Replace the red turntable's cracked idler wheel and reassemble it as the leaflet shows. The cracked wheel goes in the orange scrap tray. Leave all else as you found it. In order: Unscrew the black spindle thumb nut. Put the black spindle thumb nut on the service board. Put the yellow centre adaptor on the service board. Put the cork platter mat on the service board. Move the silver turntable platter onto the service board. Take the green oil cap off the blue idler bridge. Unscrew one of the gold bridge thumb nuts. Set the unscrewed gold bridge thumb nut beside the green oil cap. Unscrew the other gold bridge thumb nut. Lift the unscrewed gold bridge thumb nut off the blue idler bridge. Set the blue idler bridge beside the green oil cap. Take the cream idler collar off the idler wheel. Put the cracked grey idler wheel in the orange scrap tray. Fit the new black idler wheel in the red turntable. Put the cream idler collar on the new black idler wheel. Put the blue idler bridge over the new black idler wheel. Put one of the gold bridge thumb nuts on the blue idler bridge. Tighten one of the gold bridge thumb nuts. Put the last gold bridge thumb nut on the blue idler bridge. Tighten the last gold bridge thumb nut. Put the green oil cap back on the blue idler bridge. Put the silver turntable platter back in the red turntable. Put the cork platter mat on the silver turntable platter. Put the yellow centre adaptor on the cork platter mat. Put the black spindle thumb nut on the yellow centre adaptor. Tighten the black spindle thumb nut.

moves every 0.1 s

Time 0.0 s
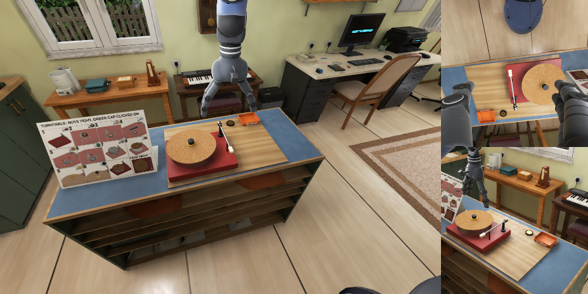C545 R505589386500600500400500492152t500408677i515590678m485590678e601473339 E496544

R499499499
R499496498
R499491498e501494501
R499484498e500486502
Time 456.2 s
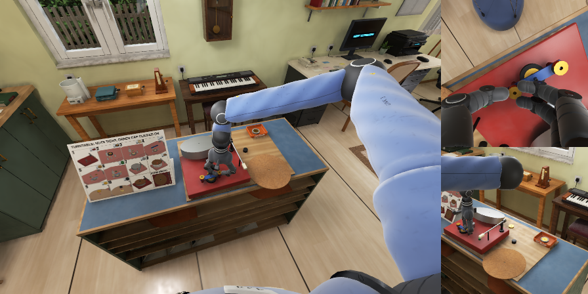C547 R496686379496600501406496535012t500479658i515514660m485514660e600561369 E493546

R499499498498551500500
R499499498498550500500
R499499499498550501500e506513497
R499500499499550501500
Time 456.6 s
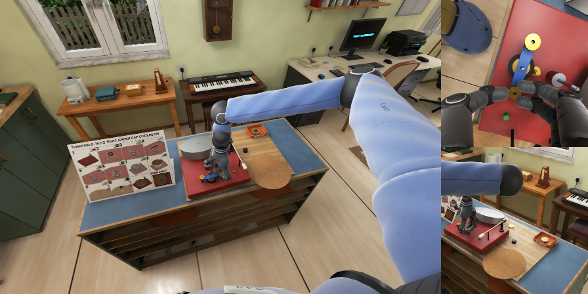C547 R496686379496600500454498589012t500479658i515514660m485513660e602566368 E493546

R499499499499540500500
R499499499499520500500
R498499499500505500500
hold
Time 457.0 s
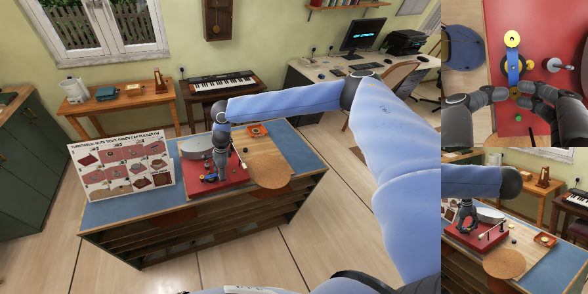C547 R496686379496600500480499598012t500479658i515514660m485513660e602569368 E493546

Ri500492496m500495499
R499499499500499500500t500503499i500496498m500498500
R499499499500498500500t500499500i500499500m500499500
R499498499501492500500t500498500i500501500m500501499
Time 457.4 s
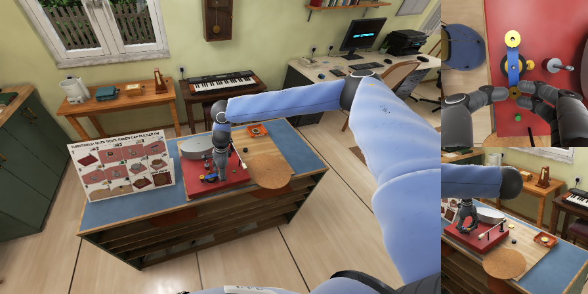C547 R496686379496600500477499597014t500477658i515515661m485514660e602569368 E493546

R499498499501482500500t500498500i500503500m500503500e501495500
R499498498501471500500t500497500i500504500m500505500
R499498498502460499500t500494500i500509500m500510500e497490502
R500499499502453499500t500496500i500507500m500509500
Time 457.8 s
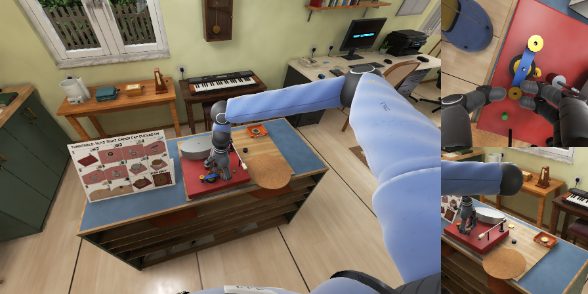C547 R496686379496600501435497576026t500473658i515521661m485521660e601566369 E493546

R499498500502451500500t500501500m500506500e497487502
R499498499502452500500t500502500m500502500
R499498499502451500500
R499498498502451499500e498490501
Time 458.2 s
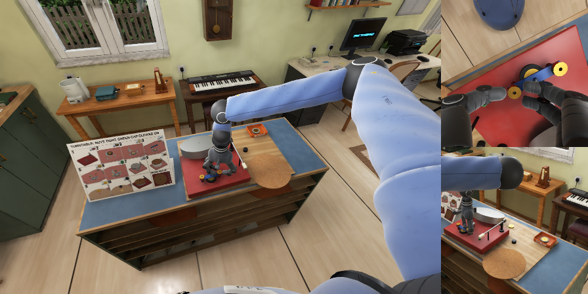C547 R496685379495600501403495524028t500474658i515524661m485524660e600560369 E493546

R499499499502451499500e495487502
R499499499502451500500
R500500499502451500500e496489502
R500497499502450500500
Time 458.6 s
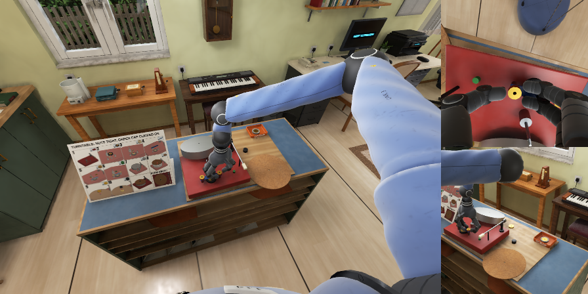C547 R496686379495600501416496446028t500474658i515524661m485524660e598556370 E493546

R499498499502450499500
R499499498502450499500e493487502
R499498499502449499500
R499498499502448500500
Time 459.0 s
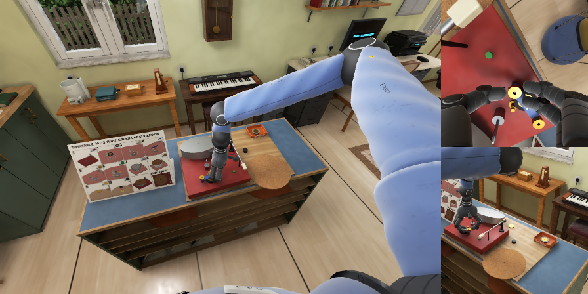C547 R496686379496600500475499403028t500474658i515524661m485524660e595549371 E493546

R499499499502449500500e494486501
R500498499502449500500
R499498499502449500500
R499499499502449500500e493487500
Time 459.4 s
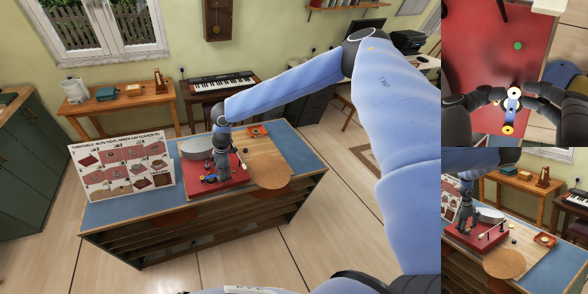C547 R496687379495600500548502412028t500474658i515524661m485524660e592544372 E493546

R499498499502449500500
R499499498502450499500e490485501
R499498499503449499500
R499499499502449500500e491483500
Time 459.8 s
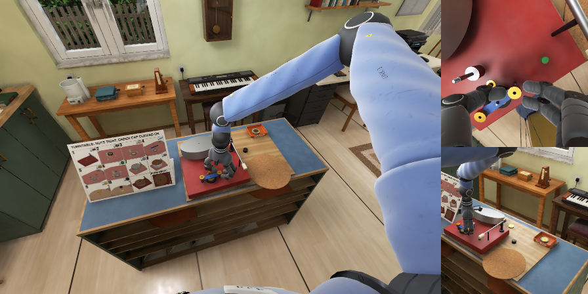C547 R496686379496600501595504468028t500474658i515524661m485524660e587536372 E493546

R500499499502449500500
R500498499502450500500
R499498499502450500500e488485500
R499499499502448500500
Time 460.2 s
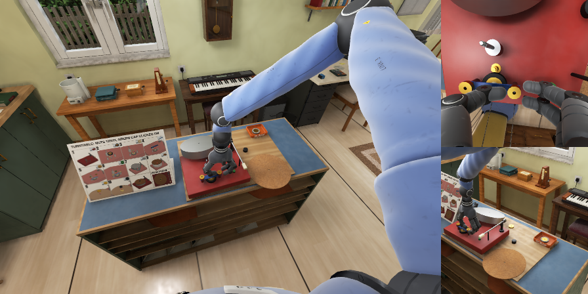C547 R496686379495600500591504541028t500474658i515524661m485524660e582528372 E493546

R499498499502449499500
R500499498502450499500
R499498499502449500500e485485499
R500499499502449500500
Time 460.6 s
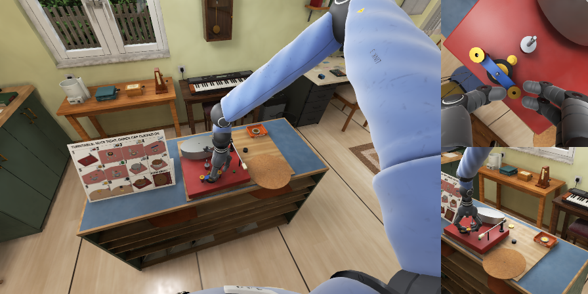C547 R497686379496600500539502592028t500474658i515524661m485524660e577522371 E493546

R499498499502457500500
R499498499501476500500
hold
hold
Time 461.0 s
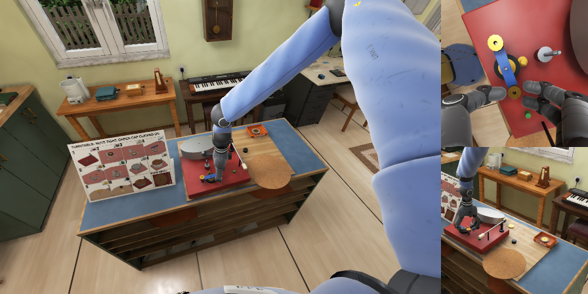C547 R497686379495600500509500600028t500474658i515524661m485524660e573518371 E493546

R499500499t500503501i500497500m500497500
R499501499t500505501i500494500m500495500e506509501
Rt500505500m500495500e510515502
Rt500499500i500494500m500495500e511515502
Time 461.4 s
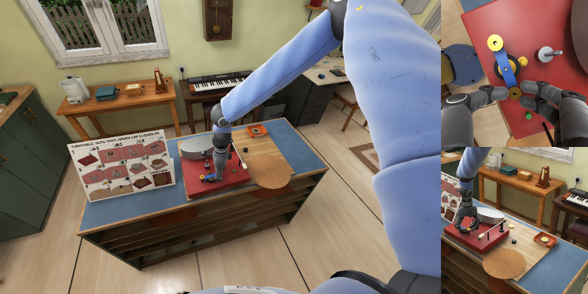C547 R497686379495600500509500600020t500478659i515519661m485520660e575520371 E493546

R500499499500502500500i500494500m500495500
R499500499500507500500i500494500m500495500
R499500499500523500500i500499500m500495500
R499499498499540500500i500500499m500495500
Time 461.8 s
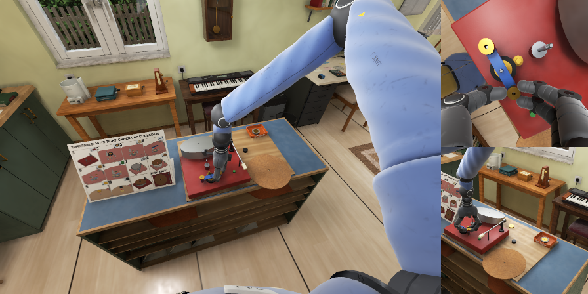C547 R497687379495600501532501595016t500475659i515515661m485514660e578524372 E493546

R499499498498548500500m500495499
R500499499498551500500t500505498i500496498m500497498
R499499498498550500500t500510496i500492497m500494496e512519501
R498499498498550500500t500513494i500490495m500491495
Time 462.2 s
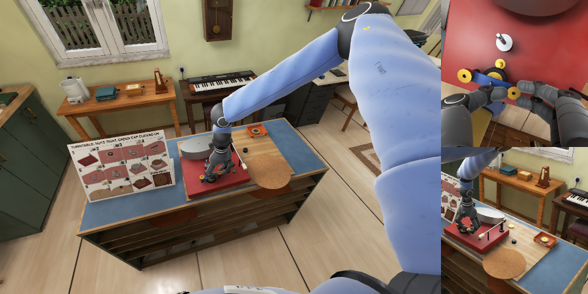C547 R496687379496600500587504549013t500478659i515513660m485512660e584532372 E493546

R498499499498550500500t500513493i500490495e512517500
R499499499499551500500t500512494i500489495m500491496
R499499499499550500500
R499499499498550500500e512517499
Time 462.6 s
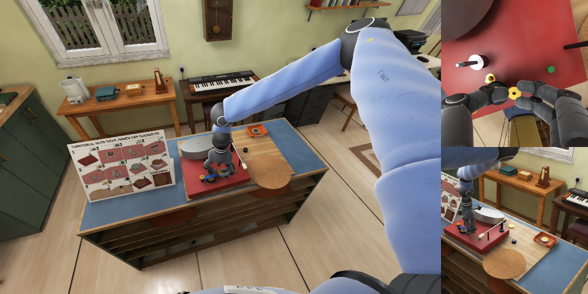C547 R496686379496600501597504477011t500479658i515513660m485512660e589538372 E493546

R499499499498550500500t500512494
R499499499498550500500
R499499500498551500500e510517499
R500499499498551500500
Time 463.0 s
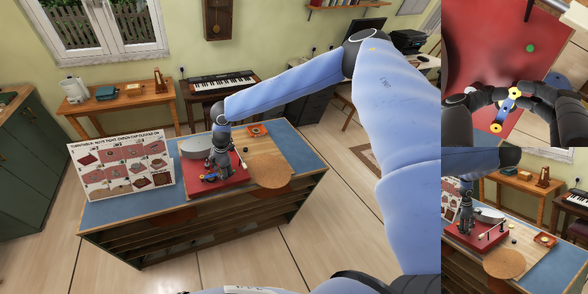C547 R496686379496600500556503417011t500479658i515513660m485512660e593544371 E493546

R500499499498550500500e507514499
R500499499498551500500
R500499499499550500500
R500499499499551501500
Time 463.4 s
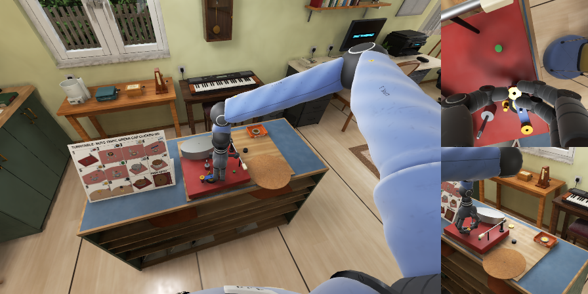C547 R496687379496600501485500401011t500479658i515513660m485512660e596552371 E493546

R500499499498551501500e508515498
R500499499498550500500
R500499499498550500500
R500499499498547501500e503504499
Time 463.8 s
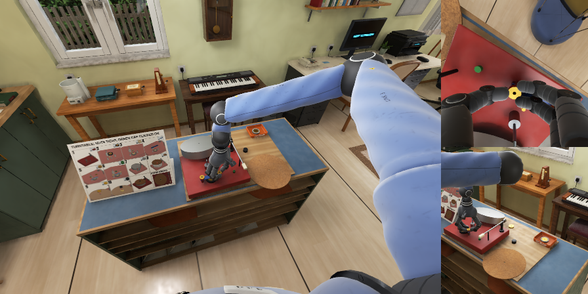C547 R496686379496600500423497436011t500479658i515514661m485512661e598557370 E493546

R500499499498545501500i500488494
R500499498498547500500
R500499498498549500500e505512498
R499499498498550500500
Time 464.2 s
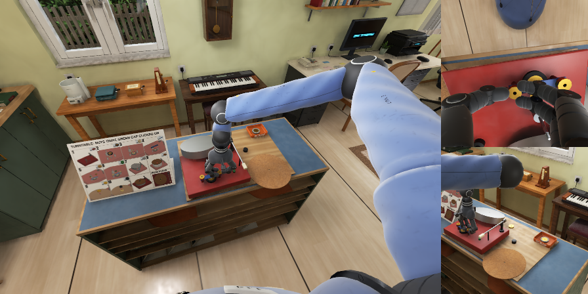C547 R496686379496600500400496500011t500479658i515513661m485513661e600560369 E493546

R499499498498551500500
R499499499501492500500t500511495i500489493m500489494e500499500
hold
hold
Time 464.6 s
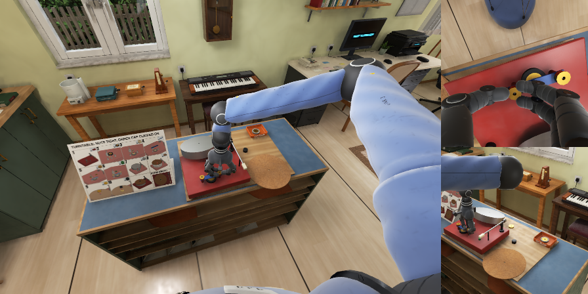C547 R496686379496600501400496503011t500480658i515512660m485514661e600561370 E493546

hold
hold
R499498500499504500500
R499498500499512500500
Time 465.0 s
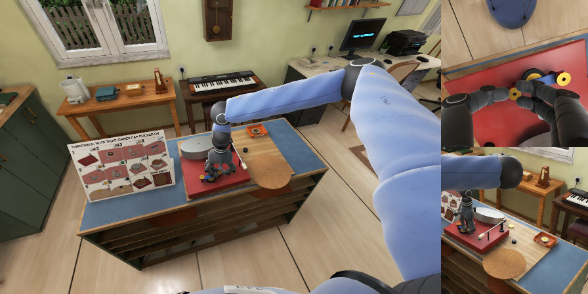C547 R496686379496600500400496508010t500480658i515511660m485514661e600561370 E493546

R499498500499524500500
R499498500499531500500
R499498500500523500500
Ri500491494m500486493
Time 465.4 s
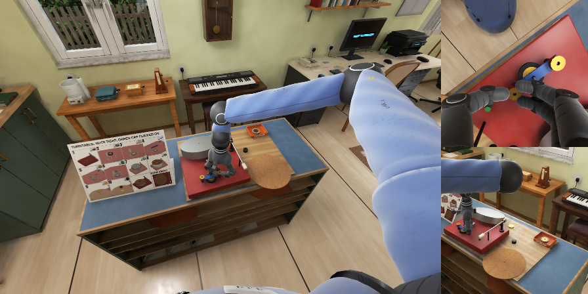C547 R496686379496600501408496539010t500480658i515511660m485515661e600564369 E493546

hold
R500498500500500501500
hold
hold
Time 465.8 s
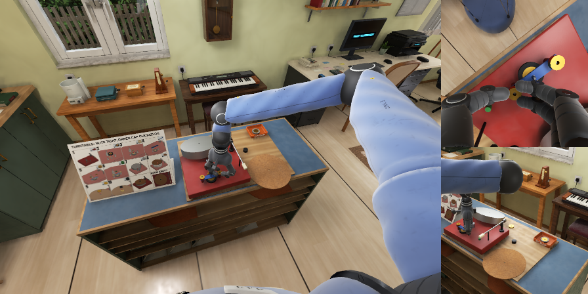C547 R496686379496600501409496540010t500480658i515510660m485515661e601564369 E493546

R499499499500500500500
hold
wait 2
R499499499500500500500
hold
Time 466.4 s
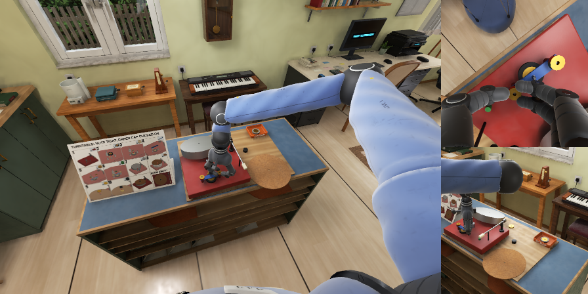C547 R496686378496600501408496540010t500480658i515510660m485515661e600564369 E493546

hold
Rt500510496m500486492
R499499499500500500500
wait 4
Rt500505498i500495497m500492496
Rt500501500i500499500m500499500
Rt500499500i500501500m500501500
Rt500498500i500503500m500502500
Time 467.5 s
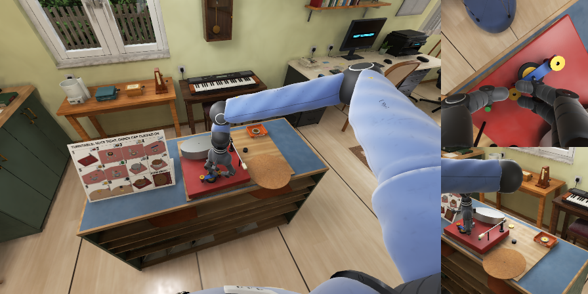C547 R496686378496600501408496539013t500478658i515511660m485516661e600564369 E493546

Rt500497500i500504500m500503500
Rt500493501i500511500m500508500
Rt500490500i500517499m500511499
Rt500495500i500515499m500508499
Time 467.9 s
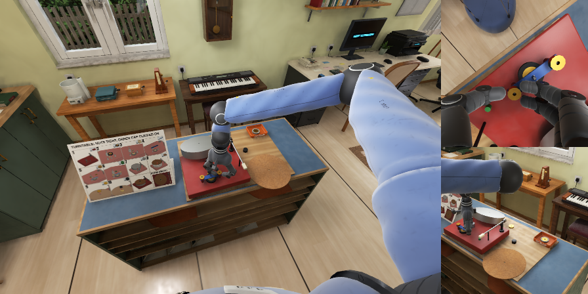C547 R496686378496600501408496540029t500471659i515521660m485524661e600564369 E493546

Rt500501500i500506500m500503499
Rt500503500
Ri500498501
hold
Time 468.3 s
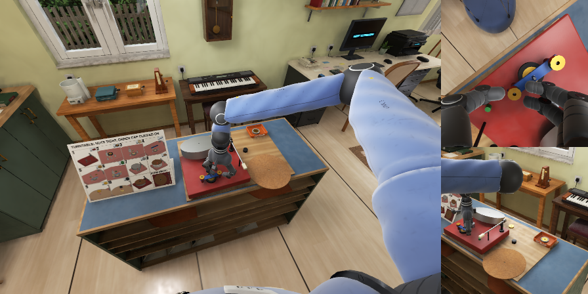C547 R496686378496600501408496540033t500472658i515528660m485527660e600564369 E493546

R500494499i500499500
R501484500
R502478501500493500500
R505481502501476500500
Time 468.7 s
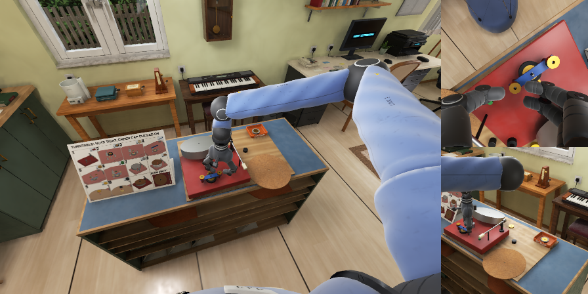C547 R497680379496600501406496532032t500472658i515527660m485527660e602561369 E493546

R508487503501462499500
R510490503501457499500e506483499
R510490503501456499500e506480498
R510491503501456499500e506483497
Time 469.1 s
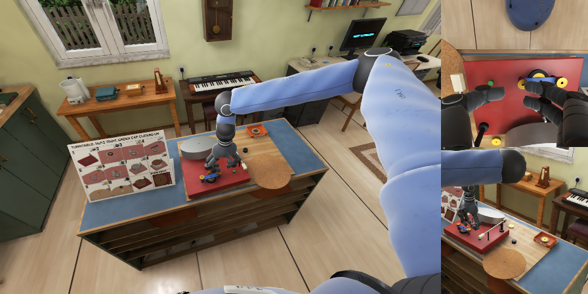C547 R502677381496600500405497470032t500472658i515527660m485527660e604554368 E493546

R510490503501455499500e506486497
R511490503501456498500e507487497
R510488504501457499500e506484497
R511493502501456498500e506485497
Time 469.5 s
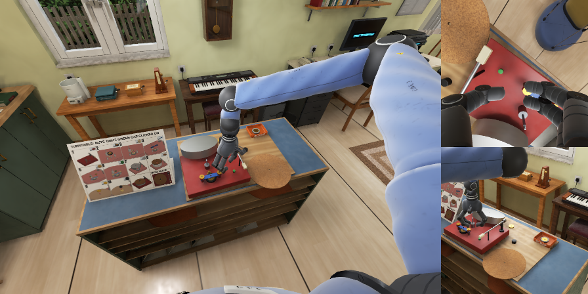C547 R506673382497600500442499419032t500472658i515527660m485527660e606547367 E493546

R511490504501455499500e504483497
R510491503500456499500e504485497
R510490504500455499500e506484496
R510493502500456499500e505488496
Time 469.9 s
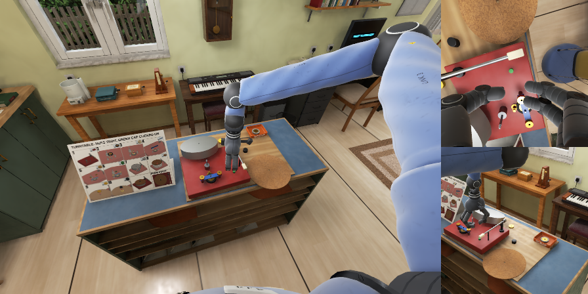C547 R511670384499600500503500400032t500472658i515527660m485527660e608539365 E493546

R510500503501458499500e504493497
R507517502500461499500e499503501
R504533500500467499500
R501539500500475499500
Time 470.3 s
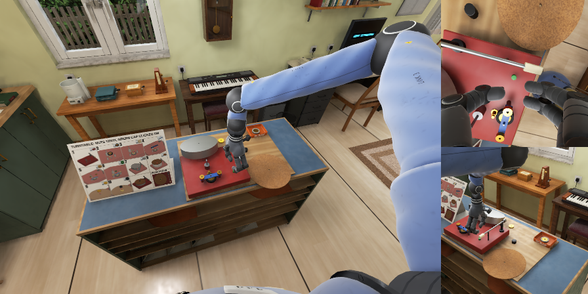C547 R514679385500600500553500415032t500472658i515527660m485527660e607539366 E493546

R499532499501483499500
R499515499501492500500
hold
hold
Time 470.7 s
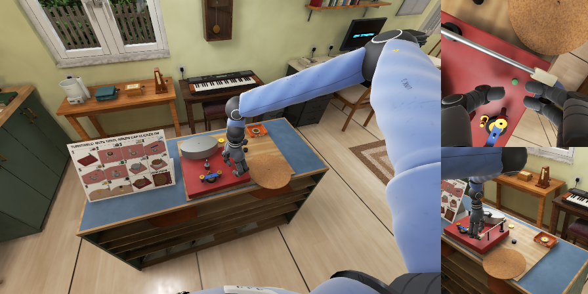C547 R514685385500600500562500422032t500472658i515527660m485527660e605544367 E493546

hold
R500504499t500504500i500495500m500495500
R499509499
R499512499t500504500
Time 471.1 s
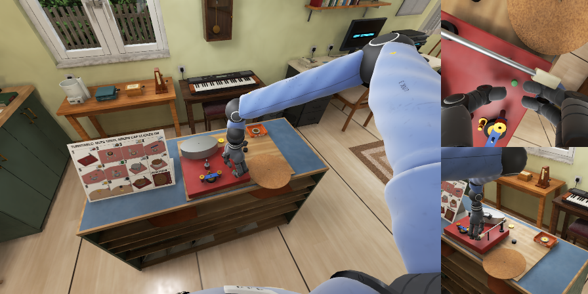C547 R514687385500600500562500422026t500475658i515524660m485524660e605546368 E493546

R499512500t500502499i500498499m500498499
R499511499t500506497i500495498m500495498e499509501
R499509499t500509495i500492496m500492496e498507501
R499506499i500493497m500493497e497505501
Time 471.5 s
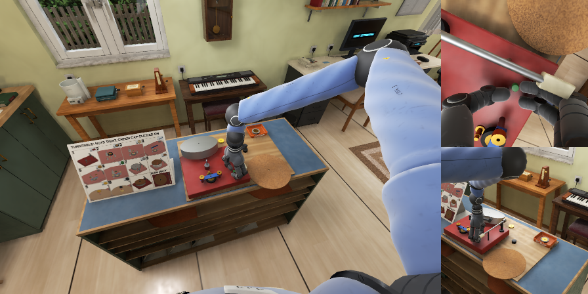C547 R514693385500600500562500422011t500483655i515517657m485517657e604549368 E493546

R499504498t500496503i500504502m500503502
Ri500507504
R500500499i500508504
hold
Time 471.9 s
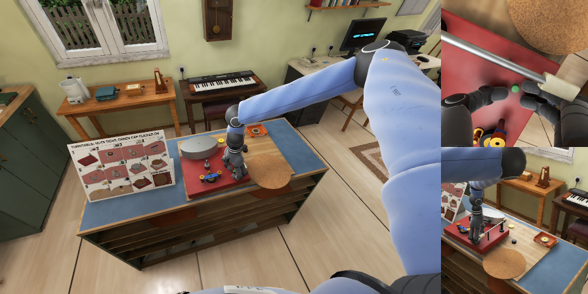C547 R514694385500600500562500422022t500477658i515523660m485521660e604550368 E493546

hold
Rt500506500i500497500m500496500
Ri500495500m500495500
Ri500494500m500495500
Rt500503500i500494499m500495500
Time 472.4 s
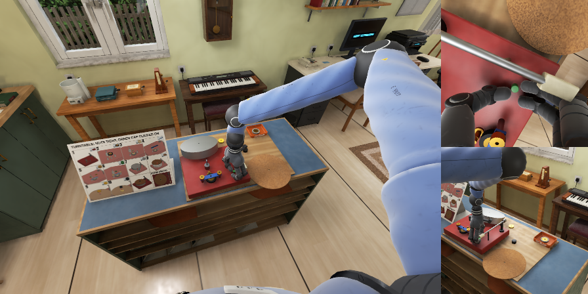C547 R514694385500600500562500422012t500483658i515519661m485517660e604550368 E493546

Rt500502500i500494499m500495500
Rt500503500i500495500m500495500
Rt500503500i500495500m500495500
Rt500499500i500500499m500495500
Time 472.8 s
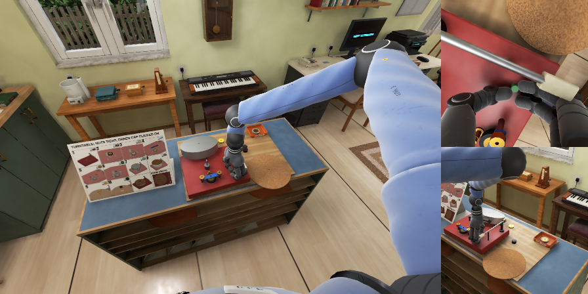C547 R514694385500600501562500421005t500485659i515515661m485511660e604550368 E493546

R499500500t500500499i500499499m500500499
Rt500502498i500497498m500500499
R499499499t500504498i500496499m500500499
hold
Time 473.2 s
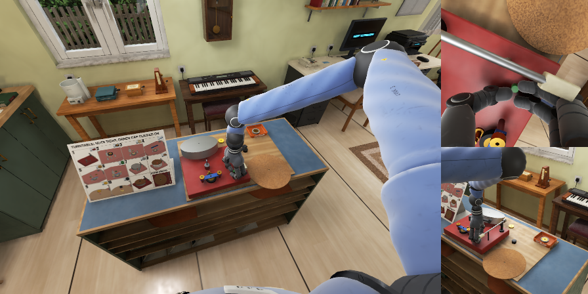C547 R514694385500600501562500421004t500486658i515515660m485509659e603550368 E493546

Ri500496499
Rm500499500
R500500499
Rm500499500
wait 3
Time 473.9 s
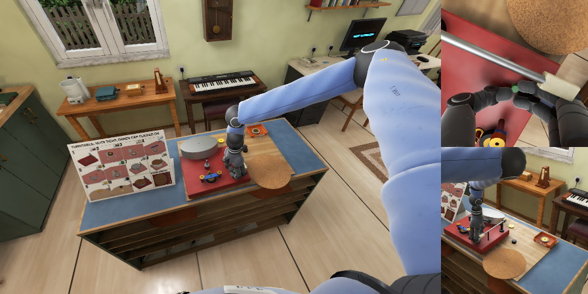C547 R514694385500600501562500421003t500486658i515514660m485508659e603550368 E493546

hold
R499496499500500500500
R499492499
R499483500
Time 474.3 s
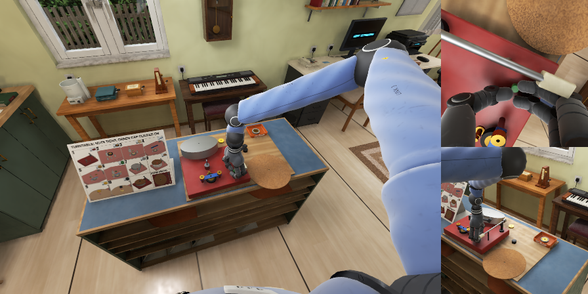C547 R514692385500600501562500421003t500486658i515514660m485508659e604549368 E493546

R500473499
R499460499t500502499
R498451498i500495498e508469494
R491453496t500503499m500499500
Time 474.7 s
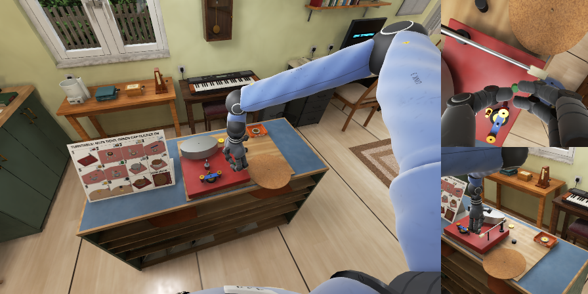C547 R514675385500600501562501421003t500486658i515514660m485508659e607539366 E493546

R482467493
R469490488
R458511484499500500500
R453522481e456519516
